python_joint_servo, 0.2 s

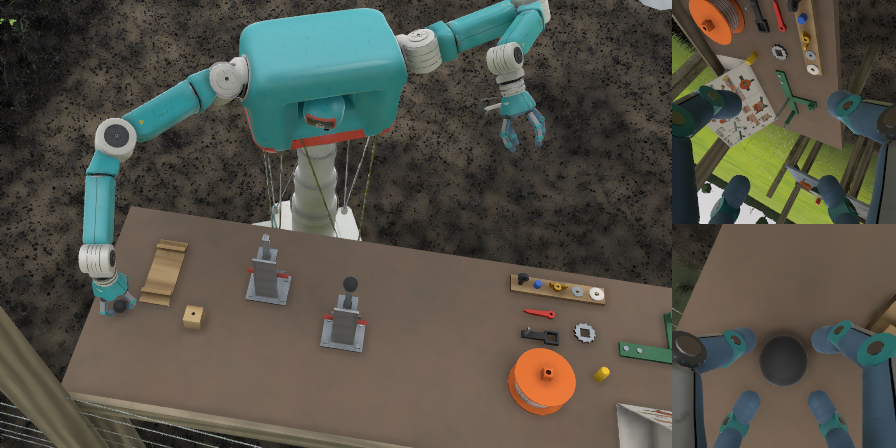R joints 58 81 -83 60 108 -66 -68, 437 -643 859, 1 1 -100, 57 82 1, 52, tips 0 -32 123, 32 0 123, 0 33 124, -33 0 123. L joints 105 114 -79 135 80 -74 62, 404 431 1192, 69 19 -70, -68 -17 -71, 74, tips 0 44 123, 43 0 123, 0 -43 123, -43 0 123. Torso joints 458. Base. Camera 1355 -385 2458, -53 19 -83, 25 97 5
right.servo_j([1.014, 1.421, -1.443, 1.051, 1.892, -1.147, -1.183])
right.gripper.move(0.052)
right.move_thumb(0.000, -0.032, 0.123)
right.move_index(0.032, 0.000, 0.123)
right.move_middle(0.000, 0.033, 0.124)
right.move_ring(-0.033, 0.000, 0.123)
left.servo_j([1.838, 1.988, -1.382, 2.365, 1.403, -1.292, 1.088])
left.gripper.move(0.074)
left.move_thumb(0.000, 0.044, 0.123)
left.move_index(0.043, 0.000, 0.123)
left.move_middle(0.000, -0.043, 0.123)
left.move_ring(-0.043, 0.000, 0.123)
torso.move(0.458)
base.move(0.000, 0.000, 0.000)

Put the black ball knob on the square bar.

right.servo_j([0.988, 1.395, -1.440, 1.025, 1.893, -1.123, -1.193])
right.gripper.move(0.048)
right.move_thumb(0.000, -0.029, 0.123)
right.move_index(0.028, 0.000, 0.122)
right.move_middle(0.000, 0.028, 0.123)
right.move_ring(-0.029, 0.000, 0.122)
left.move_index(0.044, 0.000, 0.123)
left.move_middle(0.000, -0.044, 0.123)
